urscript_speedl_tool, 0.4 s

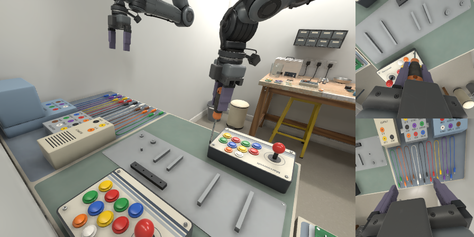R -262 75 798, -10 99 -13, -80 0 60, 94. L 135 191 455, -5 100 1, -22 -3 98, 32. Base. Camera 400, 2 48 88, 100 -4 0

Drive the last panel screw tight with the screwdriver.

speedl(in_tool([0.000, 0.000, 0.000, 0.00, 0.00, 0.00]), a=5) # right
rq_move(0) # right
speedl(in_tool([-0.002, -0.003, 0.001, 0.10, 0.04, -1.86]), a=5) # left
rq_move(192) # left
set_base([0.000, 0.000, 0.000])
